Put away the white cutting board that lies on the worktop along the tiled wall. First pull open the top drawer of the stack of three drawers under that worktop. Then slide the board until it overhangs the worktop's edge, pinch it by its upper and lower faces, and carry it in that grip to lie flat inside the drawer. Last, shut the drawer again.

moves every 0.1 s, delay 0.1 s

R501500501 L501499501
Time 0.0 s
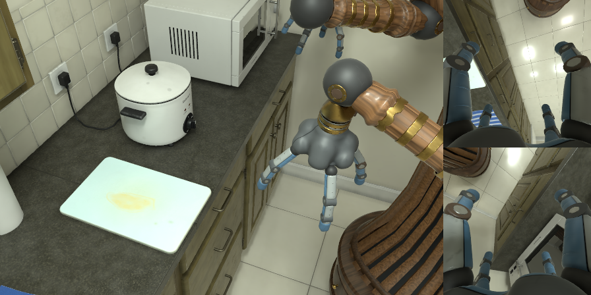C542 R582696615479598495418485554195t500390679i609500679m500609679r391500679e560621523 L551677422493599512599506512195t500610679i610500679m500390679r390500679e642643365

Li503500499r497500499
Li513500495r487500495
Li523500489r477500489
Li529500483r471500483
Li523500484r477500484
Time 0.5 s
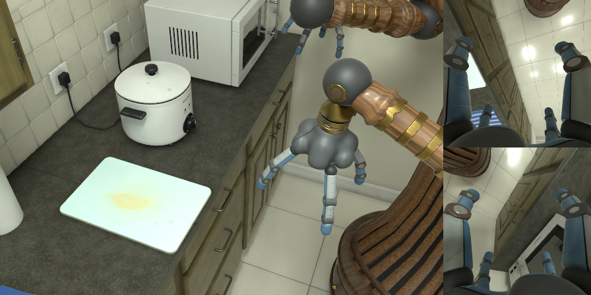C542 R582696615479598495418485554195t500390679i609500679m500609679r391500679e560621523 L551677422493599512599506512195t500610679i631500669m500390679r369500669e642643365

Li514500489r486500489
Li507500494r493500494
hold
Lt500499500m500501500
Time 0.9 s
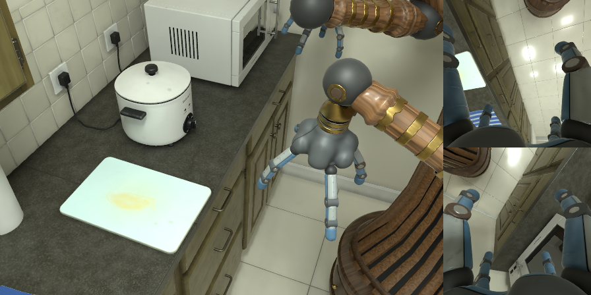C542 R582696615479598495418485554195t500390679i609500679m500609679r391500679e560621523 L551677422493599512599506512195t500610679i645500658m500390679r355500658e642643365

L501501501501499500500t500494500m500506500
L500505503503496500500t500489500m500512500e500498500
L499510507506493499500t500489500m500512500e504496498
L499514510508489498500t500491500m500511500e502506498
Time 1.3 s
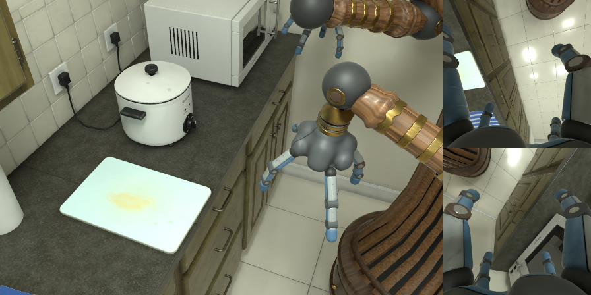C542 R582696615479598495418485554195t500390679i609500679m500609679r391500679e560621523 L551680424493598516598504518179t500599679i646500658m500401679r354500658e643642365

L498517511510487498500t500494500m500511500e501516498
L497519512511487498500t500495500m500511500
L497519512511487498500t500495500m500511500
L497518513511486498500t500493500m500511500
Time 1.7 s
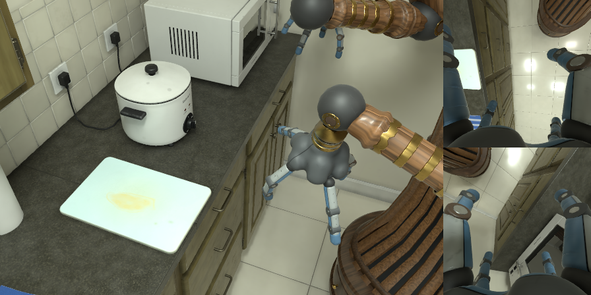C542 R582696615479598495417485554195t500390679i609500679m500609679r391500679e561622523 L549688429492595529593496537158t500592679i646500658m500414679r354500658e644650363

L498519513511486498500t500492500m500511500
L498519513511486498500t500492500m500512500
L498519512511486498500t500492500m500512500e504538501
L497520512512487498500t500492500m500512500e506537501
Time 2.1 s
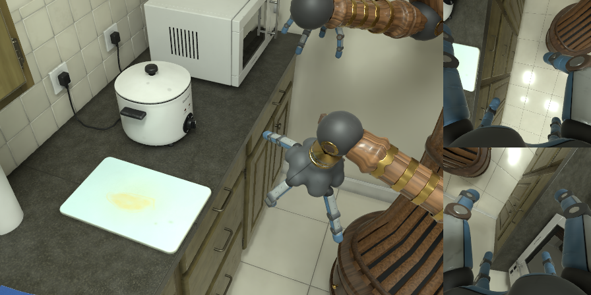C542 R582696615479598495418485554195t500390679i609500679m500609679r391500679e561621523 L548696435488590542582485555135t500582679i646500658m500428679r354500658e646663363

L497520513512487498500t500492500m500512500e509532500
L498519513511486498500t500492500m500512500e508530501
L498518513510486498500t500492500m500512500
L498519513510487499500t500490500m500512500
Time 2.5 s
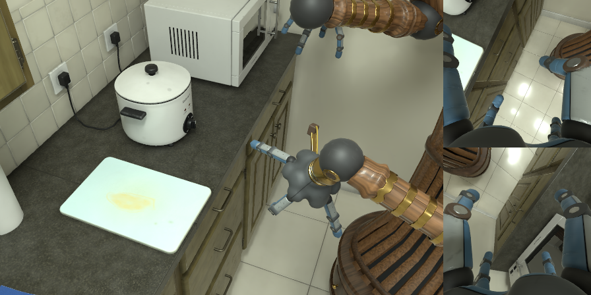C542 R582696615479598495418485554195t500390679i609500679m500609679r391500679e560621523 L546705441481582554568472567111t500572679i646500658m500441679r354500658e651676363

L497520513511487499500t500489500m500512500
L498520513511486498500t500488500m500513500
L498519512511486498500t500488500m500513500
L498519513511486498500t500487500m500513500e513529505
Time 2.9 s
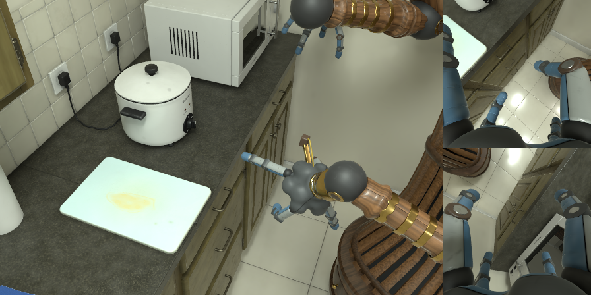C542 R582696615479598495418485554195t500390679i609500679m500609679r391500679e560621523 L544713447471574561552458574082t500558679i646500658m500456679r354500658e656690364

L498520513511486498500t500487500m500513500e514528506
L498520513511486498500t500487500m500513500
L498519514511486498500t500487499m500513499
L498519514510486498500t500487499m500507499
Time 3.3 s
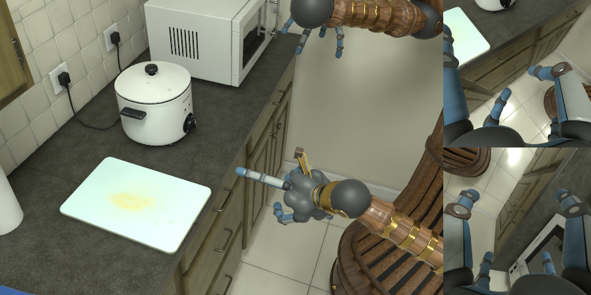C542 R582696615479598495418485554195t500390679i609500679m500609679r391500679e560621523 L542722452460564566534444575051t500541679i646500658m500471679r354500658e663703367

L498519514510486499500t500487500m500505500
L498520513511486499500t500489500m500502500
L498519514511486498500t500498500m500502499e515531516
L498520514510486498500t500494496i497500503m500513494r503500503e513529517
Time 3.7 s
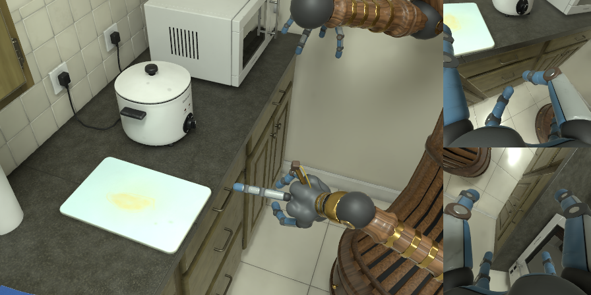C542 R582696615479598495418485554195t500390679i609500679m500609679r391500679e560621523 L540730458448555566516431570033t500528679i646500658m500476679r354500658e670717373

L498519513510487498500t500497500i501500500m500501500r499500500e514531519
L498519514511487498500t500496499i499500501m500504498r501500500e514532523
R501499500 L498519514511486498500t500490496i497500502m500513493r503500502
L498519515510485498500t500481489i493500506m500526483r507500506
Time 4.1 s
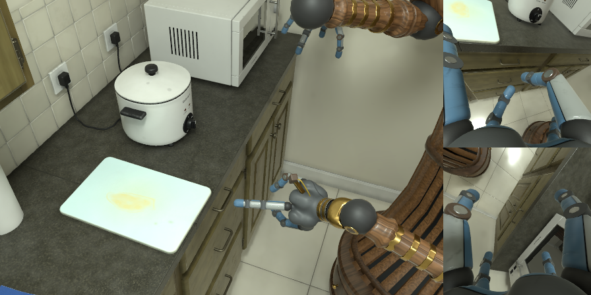C542 R582696615479598495417485554195t500390679i609500679m500609679r391500679e561621523 L538739464437546562500420560020t500523677i643500660m500483675r358500661e677731383

L498519514510486498500t500503502i503500497m500495503r496500496
L498520514510486498500t500503502i504500496m500495503r495500496
L498520514510486498500t500510507i508500492m500480511r491500492e516533543
L498519515511486498500i505500496r492500493e516532548
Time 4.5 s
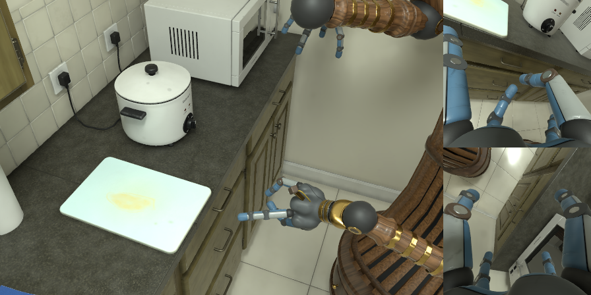C542 R582696615479598495418485554195t500390679i609500679m500609679r391500679e561621523 L536748470426540555486412544016t500521676i640500663m500485675r358500662e684746400

L498519515511485498500r495500496e516531554
L498520515510485497500i505500496
L498519514510486497500i504500496
L498519514510487498500
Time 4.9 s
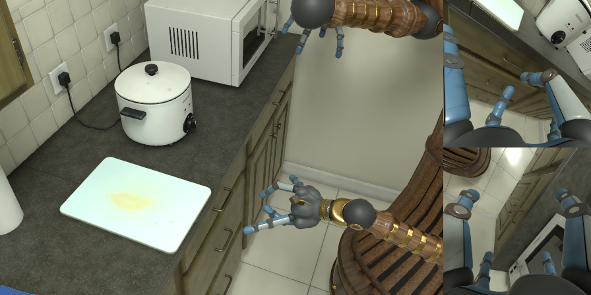C542 R582696615479598495418485554195t500390679i609500679m500609679r391500679e561621523 L535756476417534544474407525028t500524679i644500659m500477679r354500658e692759425

L499516511508488498500
L499511507505492498500e506509540
L500505504502495499500e502504524
Le500502511
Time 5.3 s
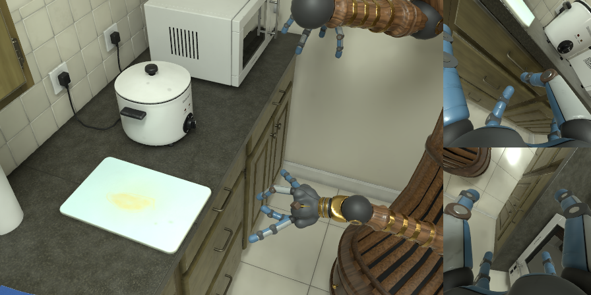C542 R582696616479598495418485554195t500390679i609500679m500609679r391500679e561621522 L533761479413533536470405513028t500524679i646500657m500476679r354500657e696763442

hold
hold
hold
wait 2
L503498499
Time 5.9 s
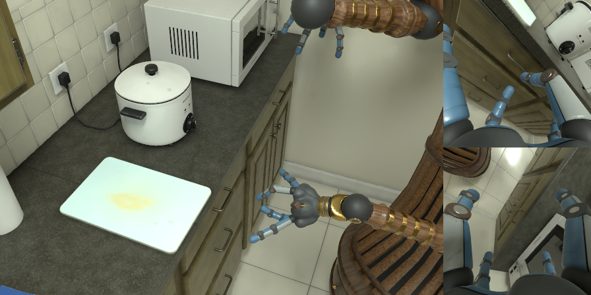C542 R582696615479598495417485554195t500390679i609500679m500609679r391500679e561621522 L533761479413533536470406513028t500524679i646500657m500476679r354500657e696763443

hold
hold
hold
L497500501
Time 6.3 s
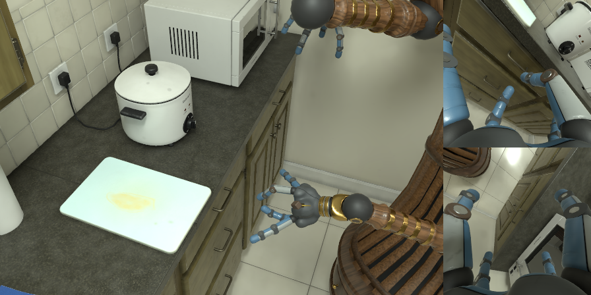C542 R582696615479598495417485554195t500390679i609500679m500609679r391500679e561621522 L534761479412533536470406513028t500524679i646500657m500476679r354500657e696763442

L494502503
L493503504e492500512
L492503504
L491503504
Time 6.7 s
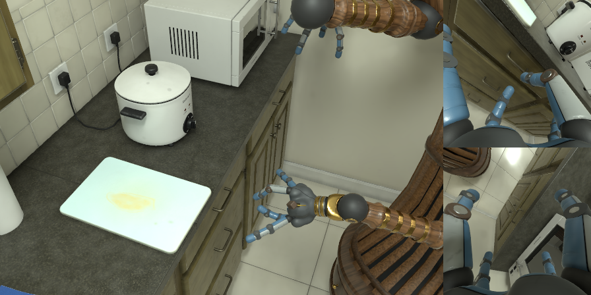C542 R582696616479598495418485554195t500390679i609500679m500609679r391500679e561621522 L530762481413533536470406513028t500524679i646500657m500476679r354500657e692763447

L489504504
L488503503
L488503504
L485504506
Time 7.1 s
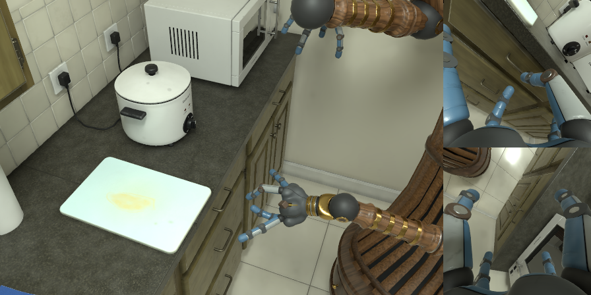C542 R582696615479598495417485554195t500390679i609500679m500609679r391500679e561621522 L524764483413533536469406513028t500524679i646500657m500476679r354500657e686762439

L478506508
L474507509
L475507509
L479506509e475493497
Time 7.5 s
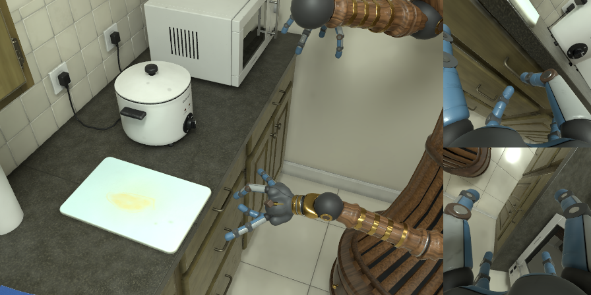C542 R582696615479598495418485554195t500390679i609500679m500609679r391500679e561621522 L513768487413533536469406513028t500524679i646500657m500476679r354500657e674757432

L483505508e480495503
L486505506500500501500e484496505
L489504504e488496504
L493503503e491497503
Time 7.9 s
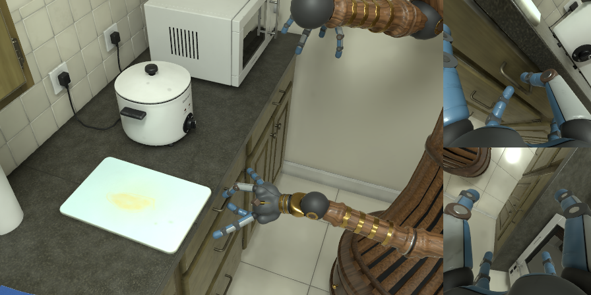C542 R582696616479598495418485554195t500390679i609500679m500609679r391500679e561621523 L506770490413533536470405513028t500524679i646500657m500476679r354500657e667756434

Le495498501
hold
hold
hold
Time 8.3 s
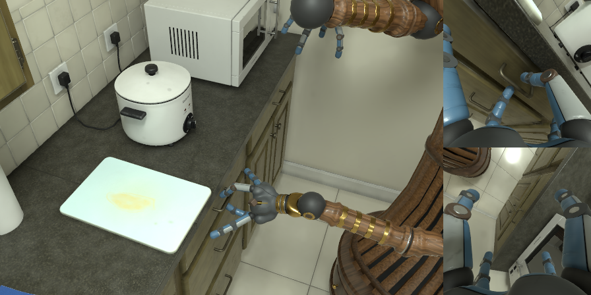C542 R582696615479598495418485554195t500390679i609500679m500609679r391500679e561621523 L505770490412533536470405513028t500524679i646500657m500476679r354500657e666755435

Lt500496500m500504500
Lt500495500m500505500
Lt500495500m500505500
Lt500495500m500506500
Lt500495500m500506500
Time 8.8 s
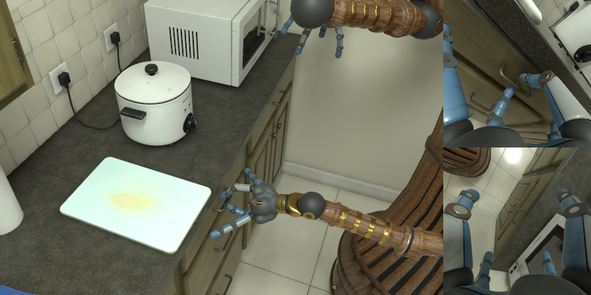C542 R582696615479598495418485554195t500390679i609500679m500609679r391500679e561621523 L505770490412533536470405513018t500519679i646500657m500481679r354500657e666755435

Lt500495500m500506500
Lt500495500m500506499
Lt500495500m500506499
Lt500495500m500506500
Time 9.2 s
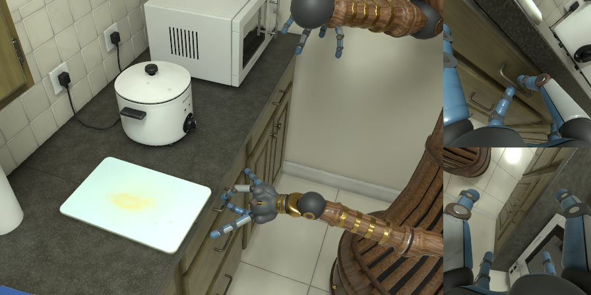C542 R582696615479598495417485554195t500390679i609500679m500609679r391500679e561621523 L505770490412533536470405513006t500513679i646500657m500487679r354500657e666755435

Lt500495500m500501500
Lt500498499m500504498
Lt500489492i495500504m500518488r504500504
Lt500481485i492500506m500531477r507500506
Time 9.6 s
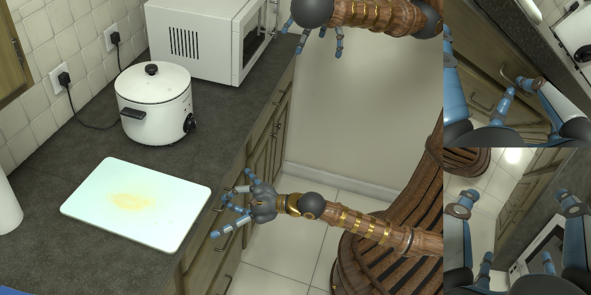C542 R582696615479598495418485554195t500390679i609500679m500609679r391500679e561621523 L505770490412533536470405513000t500509679i646500657m500489679r354500657e666755435

Lt500477482i492500506m500535471r507500506
Lt500478484i492500506m500533474r508500506
Lt500480486i492500506r508500506
L504496498i492500505r508500506
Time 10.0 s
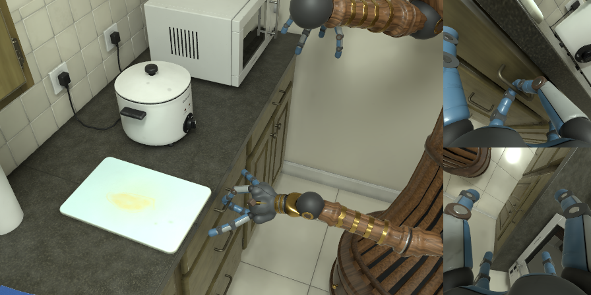C542 R581696616479598495417485554195t500390679i609500679m500609679r391500679e561621523 L504771490413533536470405513000t500502674i636500665m502491678r362500665e666755435

R502499500 Li492500505m498535472r508500505e499501505
Li492500505r508500505e500503510
L501500499i493500504r508500505
Lt500484488i493500504r508500505
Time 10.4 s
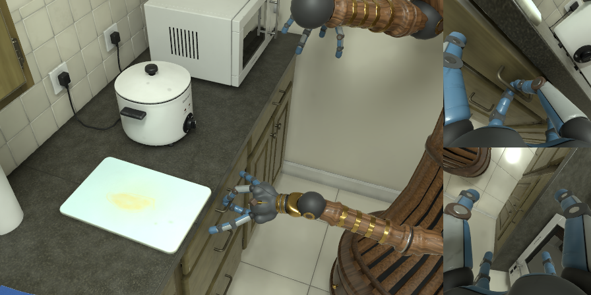C542 R582696616479598495418485554195t500390679i609500679m500609679r391500679e561621523 L505770490413533536470405513000t500502674i627500671m502491678r372500671e667756437

Li493500504r507500504
Li494500503r504500502
Li494500503e499500503
L501499500r502500500e500501508
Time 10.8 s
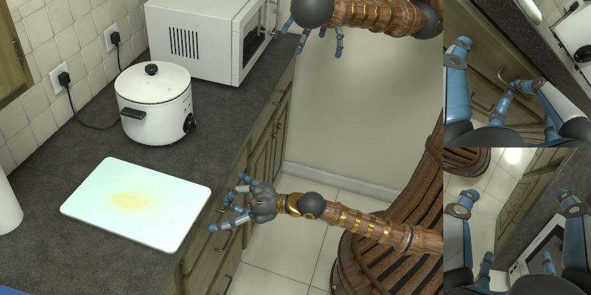C542 R582696616479598495418485554195t500390679i609500679m500609679r391500679e561621523 L505770490412532536470405513000t500502674i619500675m502490679r380500675e667757438

Li497500502r502500501e500502511
Lt500487491i493500503m498531477r506500503e501503511
Lt500493495i491500504m498522484r509500504e501502511
Lt500500499i491500503m498513491r509500504e500502511
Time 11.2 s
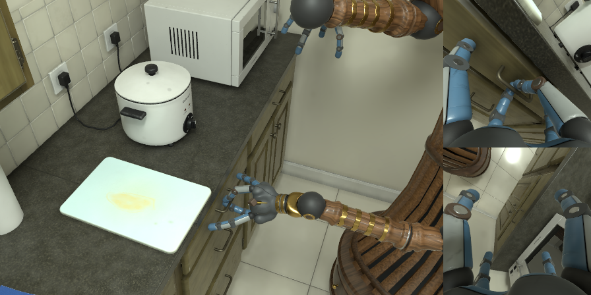C542 R582696616479598495418485554195t500390679i609500679m500609679r391500679e561621523 L505770490413533536470405513000t500502674i613500678m502490679r383500677e668758443

Lt500506502i491500503m498504497r508500503e500502510
Lt500507502i504500499m498501498r499500499e500501509
Lt500506502i514500495m498501499r490500495e500500509
Lt500506503i540500477m499499502r463500477e500501509
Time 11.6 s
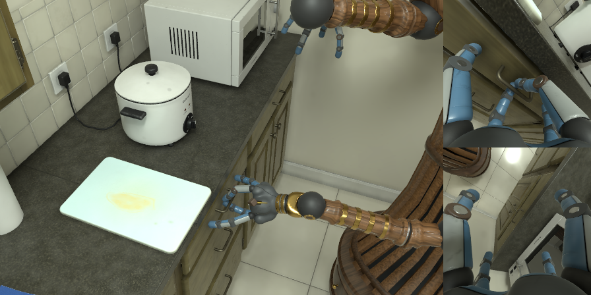C542 R582696616479598495417485554195t500390679i609500679m500609679r391500679e561621523 L505770490413533536470405513000t500509676i609500680m501491677r390500680e669758447

Lt500503502e499501509
Lt500501502m500501502e499501508
L504498498m500503500
L509498496500500500500t500499501m500504499
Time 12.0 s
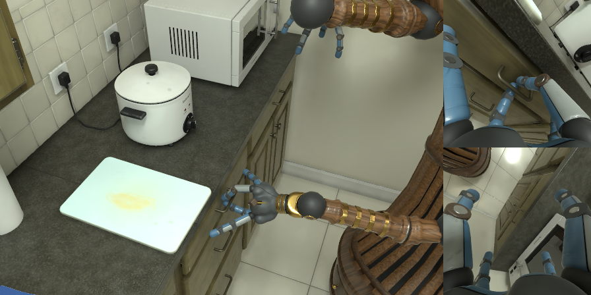C542 R582696616479598495418485554195t500390679i609500679m500609679r391500679e561621523 L505770490413533536470405513002t500511678i645500659m500490680r356500659e670759451

L518499492500501500500t500497500
L528500488t500496500m500502499
L536499484500501499500t500495497m500510495
L541501483500502498500t500488491i497500503m500519488r503500503
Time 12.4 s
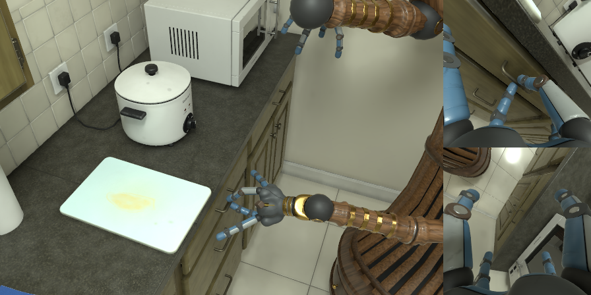C542 R582696616479598495417485554195t500390679i609500679m500609679r391500679e561621523 L514770486413533537470406513000t500510680i646500658m500491680r354500657e681762453

L543500481500502499500t500489493i494500505m500520488r505500504
L545501481500502499500i493500506m500519488r507500506
L547500481500503499500t500488494i494500505m500519488r508500506
L547499481500503500500t500487493i494500505m500520487r507500505
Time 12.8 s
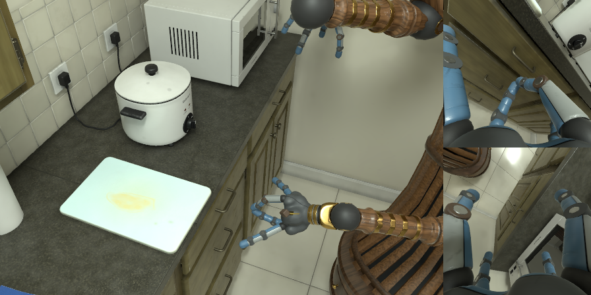C542 R582696616479598495417485554195t500390679i609500679m500609679r391500679e561621523 L533771478415535539468406515000t500509678i640500663m500495678r360500662e698765460

L547500480500502500500t500487492i495500504m500521486r507500505
L547500481500502499500t500489493i494500504m500518488r508500505
L547500481500503499500t500496497i491500506m500508495r508500505
L546500481500503499500t500500499i494500504m500503498r508500505
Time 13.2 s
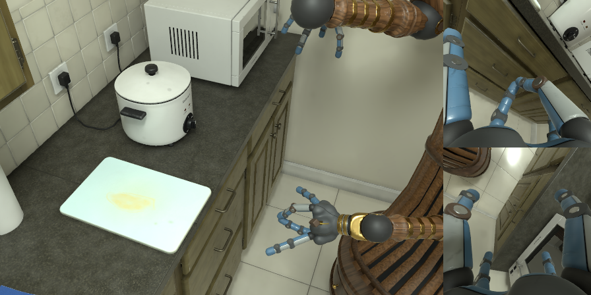C542 R582696616479598495417485554195t500390679i609500679m500609679r391500679e561622523 L554771470416536541468407516000t500509678i633500668m500495678r369500668e713764469

L546500480500503499500t500500499i496500502m500502498
L547500481t500500499i500500499r502500502
L546500481500502500500i502500498r498500499
L545499481500503500500i502500499r496500498
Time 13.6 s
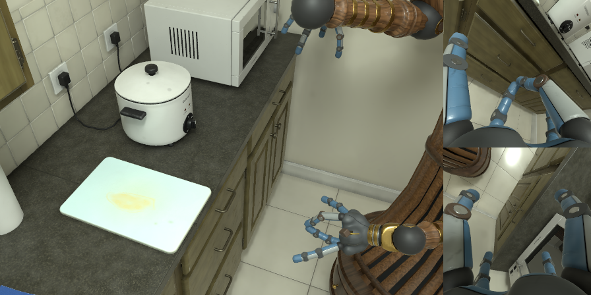C542 R582696616479598495417485554195t500390679i609500679m500609679r391500679e561622522 L574771462418536544468407517000t500511678i628500671m500494678r374500672e726761477

L541500483500503499500i502500499r496500498
L537500485r497500498
L530500488501502499500i501500499r498500499e514496501
L521500491t500498499r499500499e511497495
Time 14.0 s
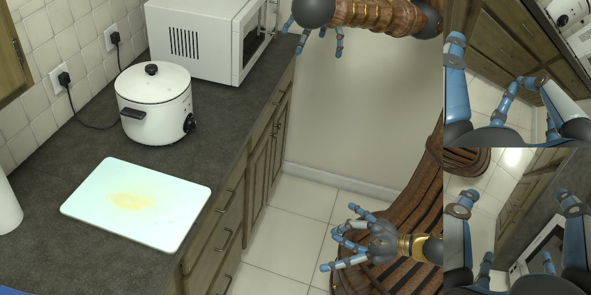C542 R582696616479598495417485554195t500390679i609500679m500609679r391500679e561622522 L591771455419537545468407519000t500511678i630500669m500494678r370500670e734758481

L512499494500501500500e505499496
hold
L502500500
hold
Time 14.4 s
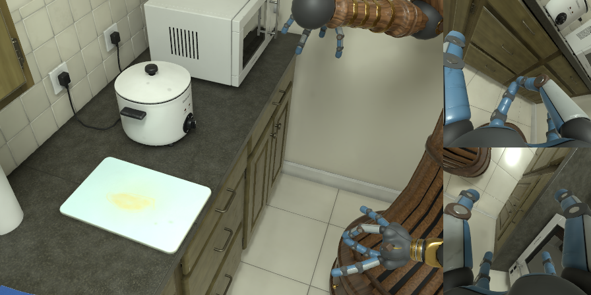C542 R582696616479598495417485554195t500390679i609500679m500609679r391500679e561622522 L595771453420537547468407519000t500511678i631500669m500494678r369500669e736758480

hold
Lm500503498
hold
L500500500
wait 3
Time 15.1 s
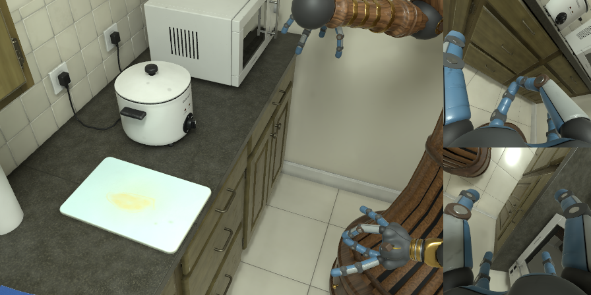C542 R582696616479598495418485554195t500390679i609500679m500609679r391500679e561622522 L595771453420537547468407519000t500511678i631500669m500494678r369500669e735758480

L492498504t500499499i502500499m500501499r498500499
L481497508500499501500t500506501i507500495m500493501r493500495
L469496513500498501500t500512501i512500491m500484501r488500491
L460494517501497501500t500513501i513500490m500482501r487500490
